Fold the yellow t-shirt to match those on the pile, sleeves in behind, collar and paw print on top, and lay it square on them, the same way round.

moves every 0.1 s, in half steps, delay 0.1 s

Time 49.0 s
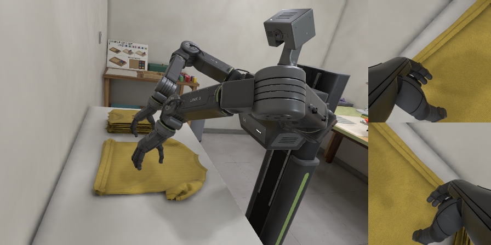C522 R476601451517599504404517477055t512505605i518573605m503573605r489573602l477575592e511525523 L489601400517598504596483523055t513494604i518427605m503427605r490427602l477425591e551523352

hold
hold
Lt514493501i500492499m500496501r500499500
Lt536475496i502478495m500484501r499491500l499498499
Lt546454482i503463485m500465495r498476497l497493497
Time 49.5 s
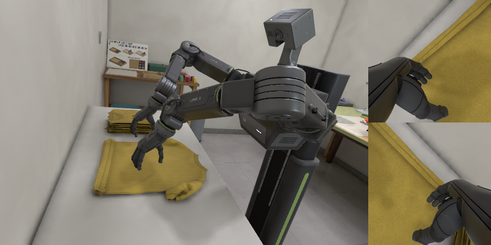C522 R476601451517599504404517477055t512505605i518573605m503573605r489573602l477575592e511525523 L489601400517598504596483523055t528488605i518418604m503422606r489424603l477424591e551523352

Lt532440467i504465480m501457487r497461486l493483491
Lt499439461i503478485m501466484r496462480l492478485
Lt486459472l493481484
Lt487480485i501494494m500491492
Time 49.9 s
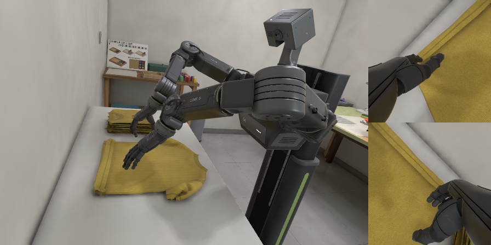C522 R476601451517599504404517477055t512505605i518573605m503573605r489573602l477575592e511525523 L489601400517598504596483523026t554419567i522384586m504378592r485381585l468403578e551523352

Lm500494494r500498497l498494494
Ri500501500 Lt497497498m500495495l499498498
Rt514506501i501509499m500504500r500501500 Lr500499499l500499499
Rt537527495i502523494m500514500r499509500l499502499 Lt498499500m500499499r500499499
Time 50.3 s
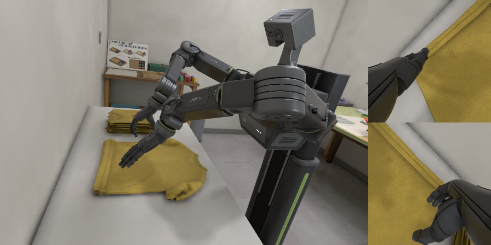C522 R476601451517599504404517477056t515506605i518575605m503574605r489574602l477575592e511525523 L489601400517598504596483523024t548412561i523380582m504371586r485378582l467397572e551523352

Rt546548481i503537485m500533496r498523497l496509496 Lt499500501
Rt532562466i503533483m500546485r497539486l492521488
Rt501559462i503524483m500540481r497534484l491526481
Rt488538474r498524484l493520483 Lt501501500
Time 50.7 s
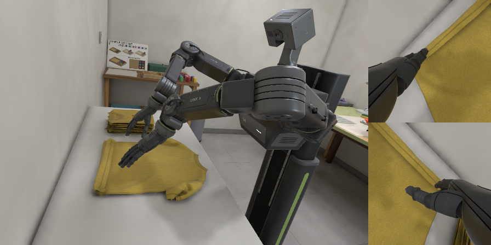C522 R476601451517599504404517477037t563568575i521614588m503620594r486610592l470593582e511525523 L489601400517598504596483523025t547412562i523380582m504371586r485378582l467397571e551523352

Rt486518489i501506493r499511490l496511488
Rt492507496m501503497l499504495 Lt500500501
R502500502t495503499m501502497 L502500500
R502508502r500501499l500502497 L502508500
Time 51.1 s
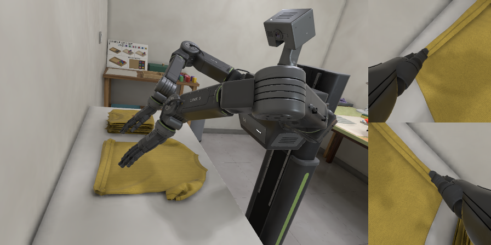C522 R476601451517599504404517477025t548586563i522620582m504629586r485621582l467601575e511525523 L489601400517598504596483523025t547413563i523380582m504371586r485378582l467397571e551523352

R502516502l499502497 L502516500
R502524500m500501498 L502524500e491510505
R502528500t500500499 L502526500
R502530500t501500499 L502528500
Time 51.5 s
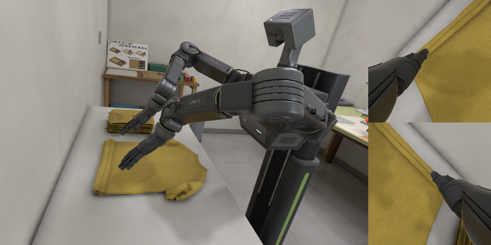C522 R476604451517599504404517477024t547587563i522620581m504627588r485622582l467601574e510526523 L489604400517598504596483523025t547413563i523380582m504371586r485378582l467397571e550524353

R502530502t500500499 L502530500e490528497
R502530500 L502532500e491536493
R504532500 L500532498502500500500e493542489
R502532500 L500532498e492534495
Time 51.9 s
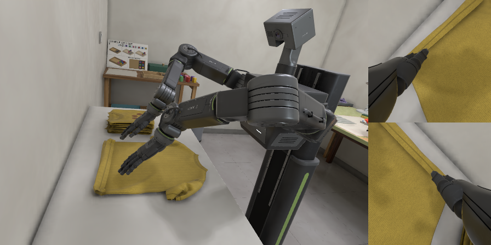C522 R476609451517598504404517477024t546587562i522620581m504627589r485622582l467601574e509529522 L489609400517598504596482523025t547413563i523380581m504371586r485378582l467397571e549528352

R502532500 L500532498
R498532500 L498534500
R494532499 L494534499
R486528497 L486528497
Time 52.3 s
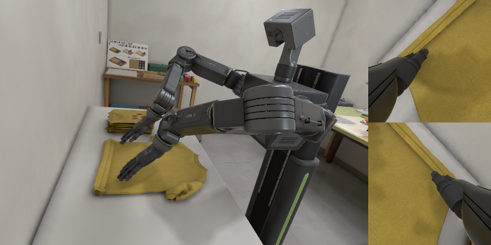C522 R476614451517598504404517477024t546587562i522620581m504627589r485622582l467602574e508532521 L488614400517598505596482523025t547413563i523380581m504371586r485378582l467397571e548532352

R480520496 L481520494
R475512493 L475512493
R471504493 L471504493
R471502493 L469500493
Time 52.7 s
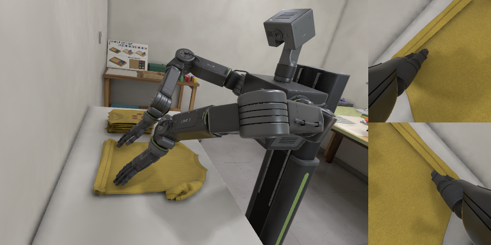C522 R472617450517598504404517477024t546587562i522620581m504627589r485622582l467602574e507534519 L484617399517598505596482523025t547413563i523380581m504371586r485378582l467397571e546535353

R471500493 L469498493
R471498493 L471500493
R471498493 L473498493
R473498493 L475498493
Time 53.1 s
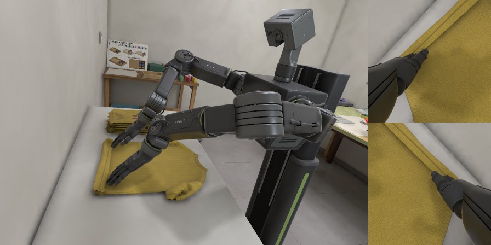C522 R467617449517598504404517477024t546587562i522620581m504627588r485622582l467602573e506535517 L479617398517598505596482523025t547413563i523380581m504371586r485378582l467397571e545536354

R477498493 L476498495
R484498496l500501498 L484498496
hold
Rl500501499
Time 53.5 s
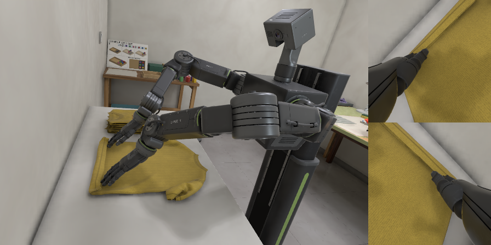C522 R464617448517598504404517477024t546587562i522620581m504627588r485622582l467602574e506536515 L476617397517598505596482523025t547413563i523380581m504371586r485378582l467397571e544537355

Rl500502498
hold
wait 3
R500498500 L500500500
R494498499 L494500499e493500509
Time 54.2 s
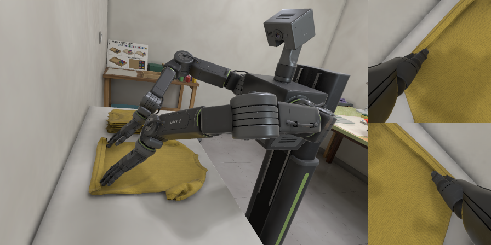C522 R464617448517599504404517477024t546587562i522620581m504627588r485622582l467604572e506536515 L476617397517598505596482523025t547413563i523380581m504371586r485378582l467397571e544537355

R486498497 L486498499e491500513
R481498494 L480498496498498502500
R477498493 L476498495
R475498493 L475498493
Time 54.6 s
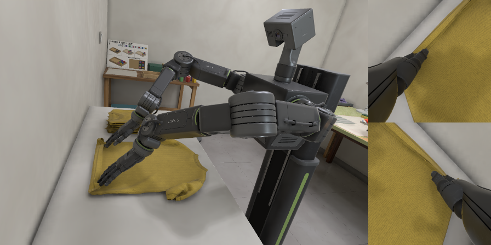C522 R461617448517598504404517477024t546587562i522620581m504627588r485622582l467604572e505536514 L473617397517599504596483523025t547413563i523380581m504371586r485378582l467397571e542537357

R473498493 L473498493
R471496493m500503497 L471496493
R469496493 L469494493
R469494493m500502498 L467494492
